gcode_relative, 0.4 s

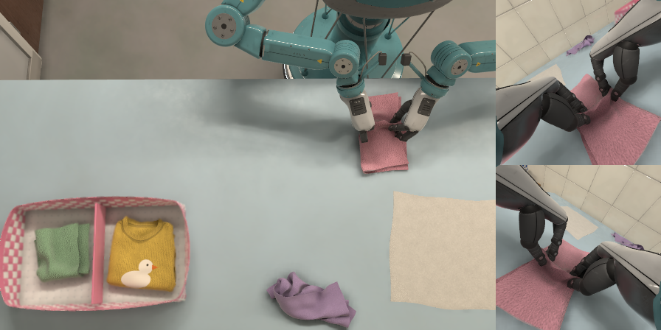R 462 -77 809, 2 28 -96, 99 13 5, 5, tips 16 35 124, 22 51 126, 4 58 122. L 464 -4 809, 1 -28 -96, -99 15 -5, 5, tips 17 -32 125, 21 -51 126, 5 -54 124. Base. Camera 858 -382 2042, -23 0 -97, 1 100 0

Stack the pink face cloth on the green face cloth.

T1 G91 G1 X-0.4 Y-0.7 Z27.2 A0.8 B0.2 C-0.3 S0.1
T2 G91 G1 X-0.7 Y0.1 Z27.7 A-0.5 B0.0 C0.0 S0.4
